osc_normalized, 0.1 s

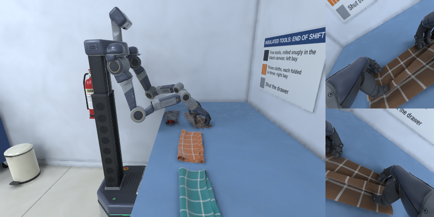R 573 -115 837, 3 15 -99, 100 8 4, 46, tips 15 15 124, 21 74 125, 4 78 125, -12 74 122, -27 75 110. L 556 58 838, 5 -15 -99, -100 -7 -4, 45, tips 16 -16 124, 21 -74 125, 4 -78 125, -13 -73 122, -27 -75 109. Base. Camera 379 -1205 1282, -5 95 -30, 100 4 -4

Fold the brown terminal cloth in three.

[0.000, 0.000, 0.000, 0.000, 0.000, 0.000, 0.46, 0.007, 0.041, -0.006, 0.000, -0.016, 0.000, -0.001, -0.007, -0.001, 0.000, 0.000, 0.000, 0.000, 0.000, 0.000, 0.000, 0.000, 0.000, 0.000, 0.000, 0.000, 0.45, 0.000, -0.034, -0.006, 0.000, 0.012, 0.000, 0.000, 0.008, 0.000, 0.000, 0.000, 0.000, 0.000, 0.000, 0.000, 0.000, 0.000, 0.000]
